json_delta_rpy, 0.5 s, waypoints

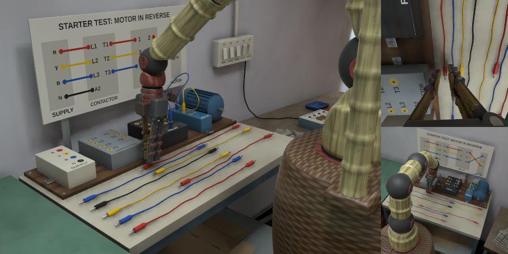R 613 89 45, 0 10 -99, -100 0 0, 20. Base. Camera -239 847 561, 63 -69 -35, -74 -67 -1

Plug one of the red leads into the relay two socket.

{"arm": {"position": {"x": -0.1, "y": -1.2, "z": -24.4}, "rotation": {"roll": 0.6, "pitch": 0.1, "yaw": 0.0}}, "base": {"forward": 0.0, "left": 0.1, "turn_left": 0.0}}
